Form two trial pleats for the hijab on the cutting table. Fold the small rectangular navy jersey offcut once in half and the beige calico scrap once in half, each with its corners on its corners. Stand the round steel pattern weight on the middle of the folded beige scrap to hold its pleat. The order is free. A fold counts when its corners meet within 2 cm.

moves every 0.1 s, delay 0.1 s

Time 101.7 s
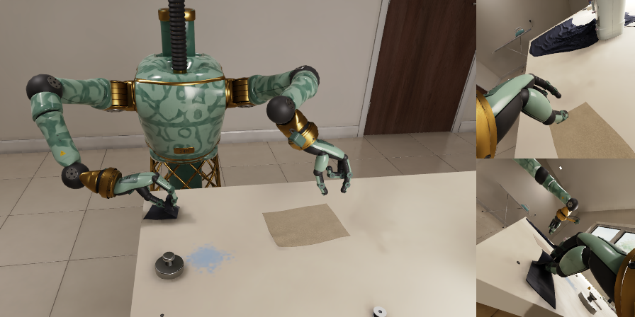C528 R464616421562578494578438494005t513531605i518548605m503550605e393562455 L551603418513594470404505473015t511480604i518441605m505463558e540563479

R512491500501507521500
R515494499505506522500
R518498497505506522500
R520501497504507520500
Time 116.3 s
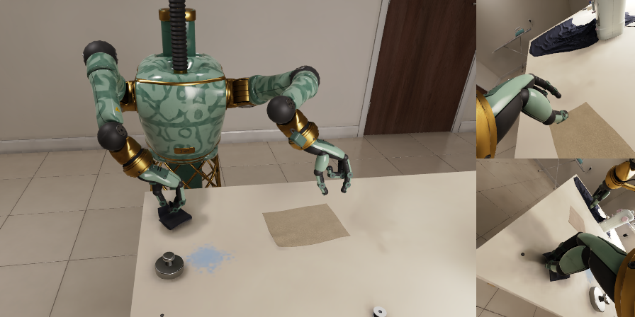C528 R463620421500600499600500502000t515534604i518545604m504540600e423548461 L551603418513594470404505473015t511480604i518441605m505463558e540563479

Rm500496497
Rm500497497
Ri500495498
Rm501498498
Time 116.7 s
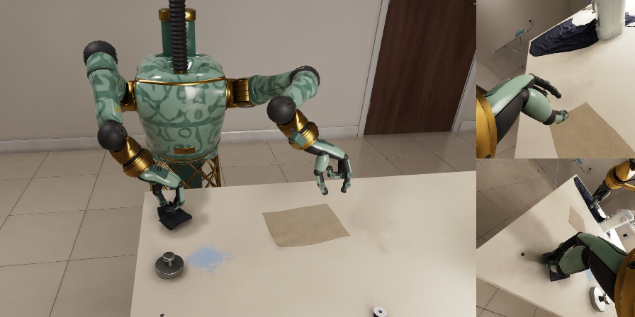C528 R463620421500600499600500502000t515534604i518545604m504536596e423548461 L551603418513594470404505474015t511480604i518441605m505463558e540563479

Rm501498498
hold
Rm499505504
Rm499505504
hold
Rm500503503
hold
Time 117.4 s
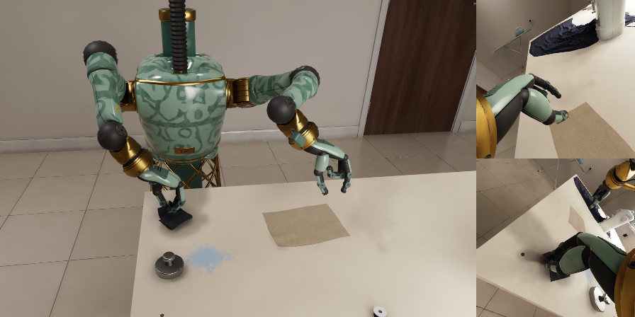C528 R463620421500600499600500502000t515534604i518545604m503541600e423548461 L551603418513594470404505473015t511480604i518441605m505463558e540563479

hold
Rm500502502
hold
hold
Rm500501502
hold
Rm500502502
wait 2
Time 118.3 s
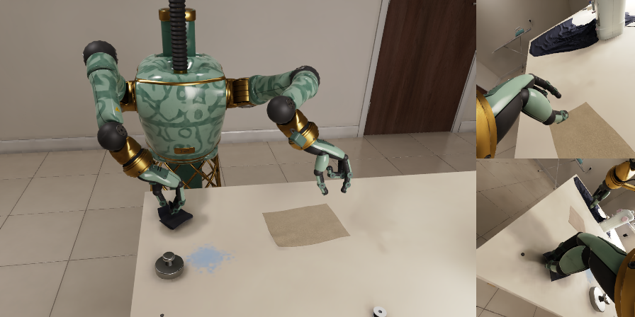C528 R463620421500600499600500502000t515534604i518545604m503545605e423548461 L551603418513594470404505474015t511480604i518441605m505463558e540563479

hold
hold
Re494504495
Re486506492
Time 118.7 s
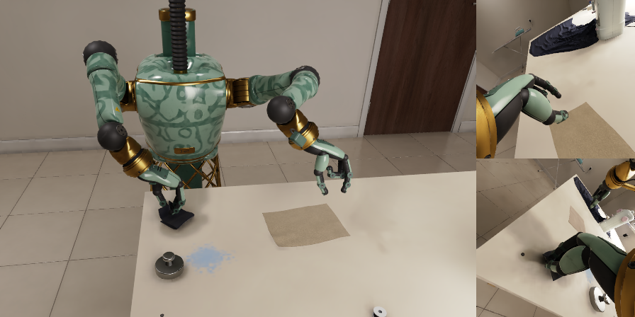C528 R463620421500600499600500502000t515534604i518545604m503546605e423548461 L551603418513594470404505473015t511480604i518441605m505463558e540563479

Re484507492
Re485508492
R499499501500502499500e488506494
R499496501500507499500e494500499
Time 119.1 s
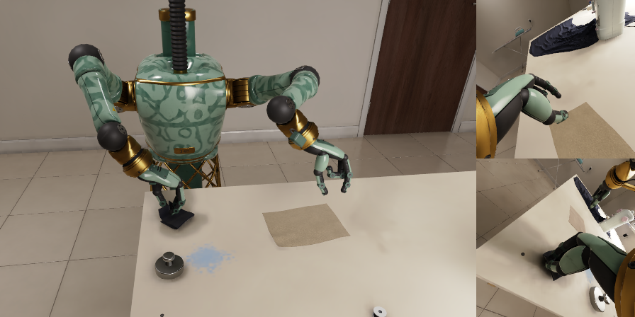C528 R463620421500600499600500501000t515534604i518545604m503546605e415549459 L551603418513594470404505474015t511480604i518441605m505463558e540563479

R500493501500512500500e500494505
R501490500500516500500e504491508
R502488498500518500500e507490509
R505486496500518500500
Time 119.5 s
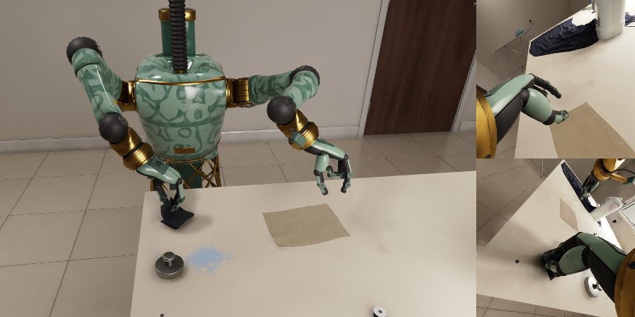C528 R464616420500600500598500481000t515534604i518545604m503546605e414546462 L551603418513594470404505473015t511480604i518441605m505463558e540563479

R508485494500518500500
R510485491500518500500
R513487489500517499500
R516491488500516500500
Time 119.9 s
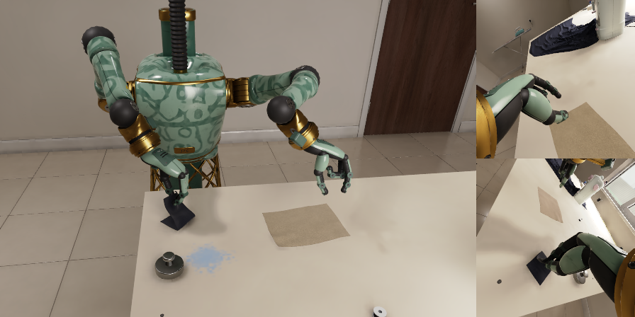C528 R468610417500600500589500455000t515534604i518545604m503546605e421541467 L551603418513594470404505473015t511480604i518441605m505463558e540563478

R517495486499515500500
R518501485499514500500
R517505486500511499500
R512505492500506499500
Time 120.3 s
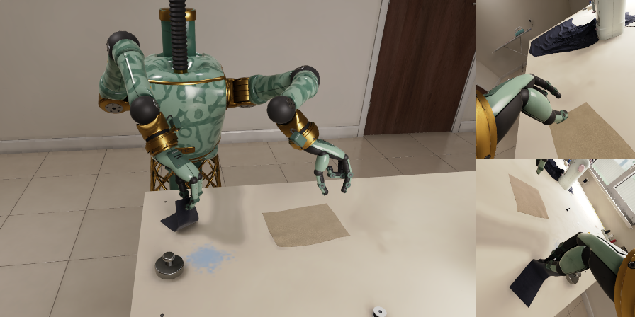C528 R477609410499600500577500436000t515534604i518545604m503546605e434544469 L551603418513594470404505473015t511480604i518441605m505463558e540563478

hold
hold
R498500502
hold
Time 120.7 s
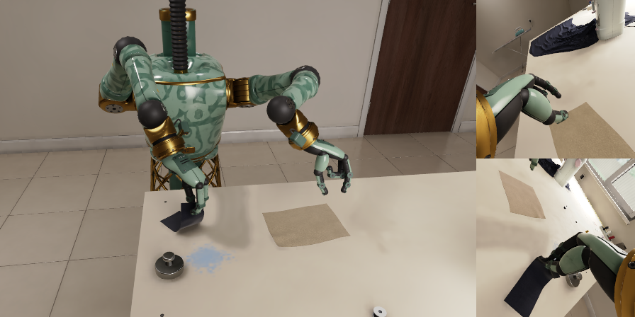C528 R479609408500600500575500434000t515534604i518545604m503546605e437546469 L551603418513594470404505474015t511480604i518441605m505463558e540563478

hold
hold
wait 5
R495502502498499498500
R491504503495498495500
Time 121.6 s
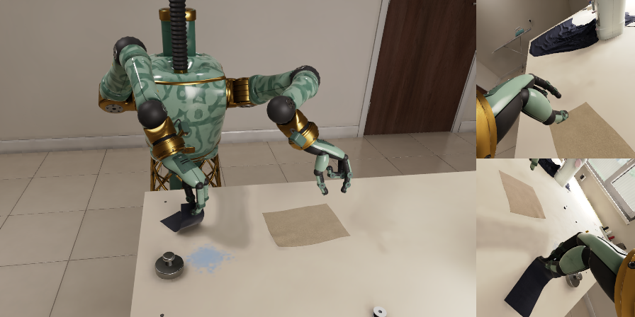C528 R478610408501600499575498434000t515534604i518545604m503546605e436546468 L551603418513594470404505474015t511480604i518441605m505463558e540563478

R488505506494498493500
R485505508493498493500
R485506510492498492500
R486507512493498493500
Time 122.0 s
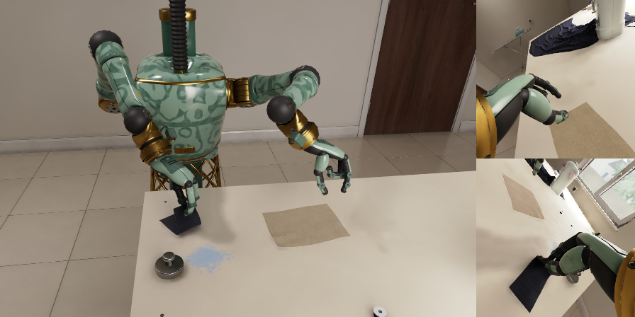C528 R473612411513598488576482438000t515534604i518545604m503546605e419543464 L551603418513594470404505474015t511480604i518441605m505463558e540563478

R486508512495499496500
R488509510499500499500
R491510509504500503500
R493510507507500507500
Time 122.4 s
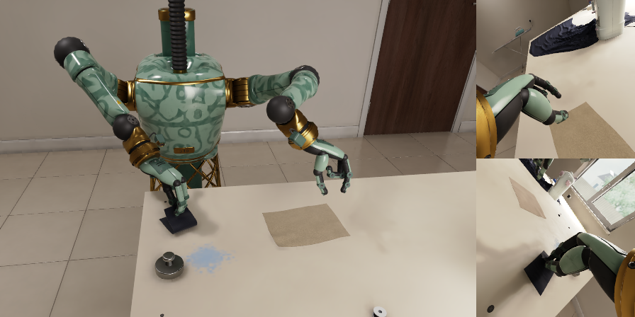C528 R469616414516598485576478439000t515534604i518545604m503546605e408546462 L551603418513594470404505474015t511480604i518441605m505463558e540563479

R495509505508500509500
R497507503507500508500
R498505502506500506500
R498503501505500505500e528501506
